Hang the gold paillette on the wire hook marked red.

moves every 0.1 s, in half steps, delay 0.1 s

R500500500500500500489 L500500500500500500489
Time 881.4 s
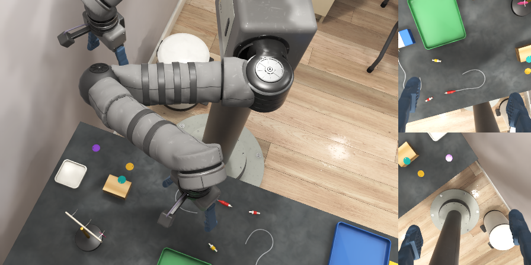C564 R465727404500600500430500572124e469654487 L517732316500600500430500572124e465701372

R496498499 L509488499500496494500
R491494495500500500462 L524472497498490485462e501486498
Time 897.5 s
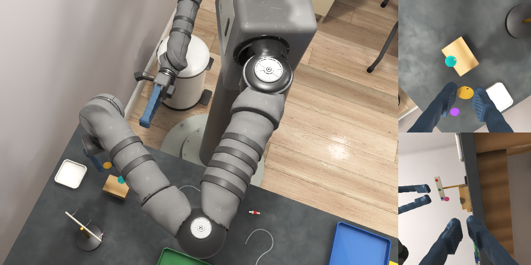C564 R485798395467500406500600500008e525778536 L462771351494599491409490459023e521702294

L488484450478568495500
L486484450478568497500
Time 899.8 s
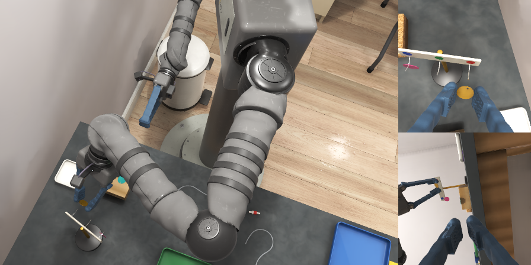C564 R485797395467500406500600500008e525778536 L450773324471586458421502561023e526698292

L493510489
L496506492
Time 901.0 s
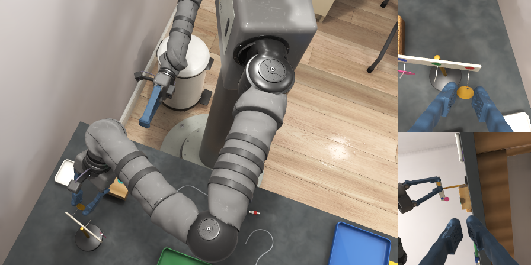C564 R485798395467500406500600500008e525778536 L449774322470586459421502561023e526699292

L497504495
L495504494
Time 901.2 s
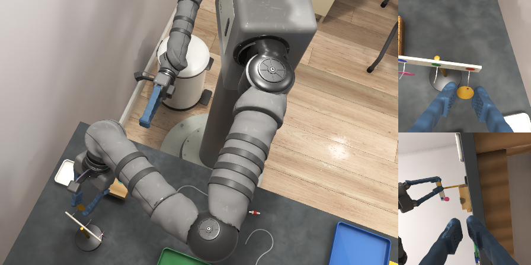C564 R485798395467500406500600500008e525778536 L449775322470586459421502561023e526699292

L495504494
L495504494
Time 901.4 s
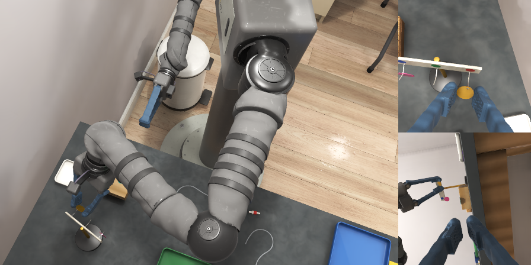C564 R485798395467500406500600500008e525778536 L448775321470586459421502561023e526699292

L497504497
L499504497
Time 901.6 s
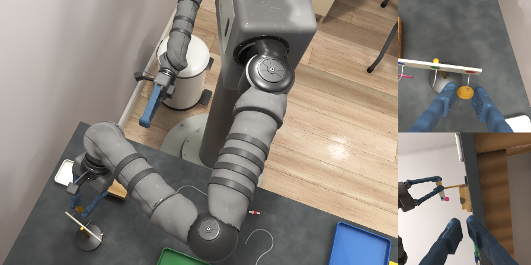C564 R485798395467500406500600500008e525778536 L448775321470586459421502561023e526699292

hold
hold
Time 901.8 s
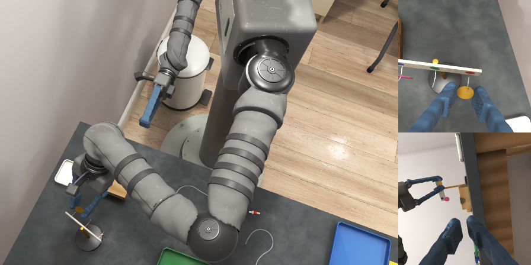C564 R485798395467500406500600500008e525778536 L448776321470586459421502561023e526699292

hold
L500500500500500500509
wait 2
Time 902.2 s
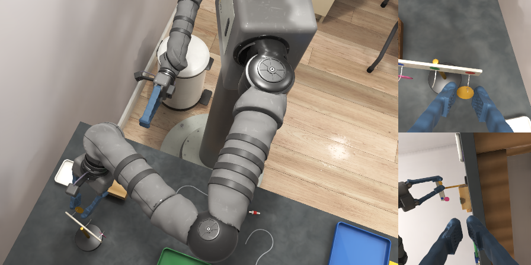C564 R485798395467500406500600500008e525778536 L448776321470586459421502561023e526699292

hold
hold
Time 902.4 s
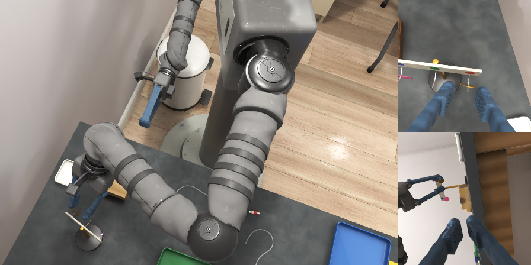C564 R485798395467500406500600500008e525778536 L448776321470586459421502561032e526699292

L505494506
L512484516
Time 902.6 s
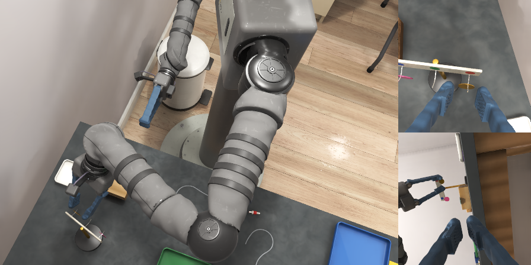C564 R485798395467500406500600500008e525778536 L448776321470586459421502561032e526699292

L520468529
L529452540
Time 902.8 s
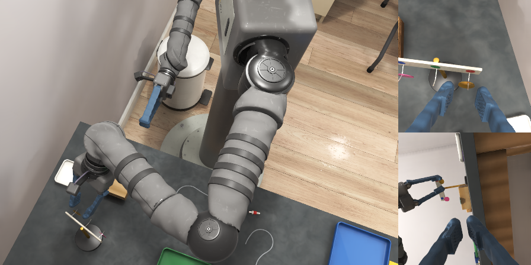C564 R485798395467500406500600500008e525778536 L449775322470586459421502561032e526699292

L534438546
L534434546
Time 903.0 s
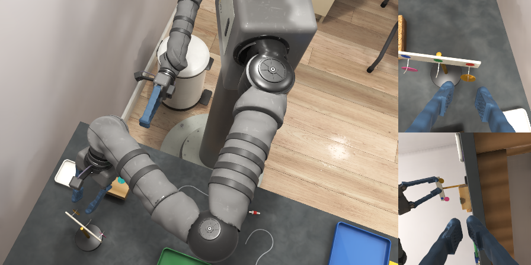C564 R485798395467500406500600500008e525778536 L451771325470586459421502561032e526698292

L527444535
L519460527
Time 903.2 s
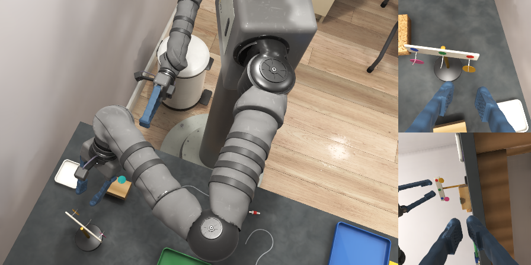C564 R485797395467500406500600500008e525778536 L454766329470586459421502562032e526696292

L510478514
hold
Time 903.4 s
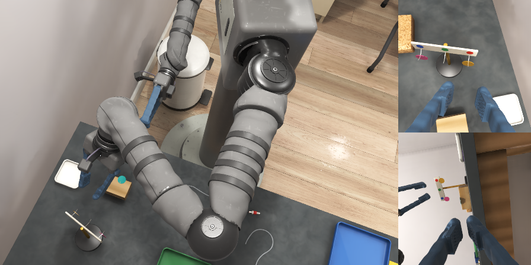C564 R485797395467500406500600500008e525778536 L456762331470586459421502562032e526694292

hold
hold
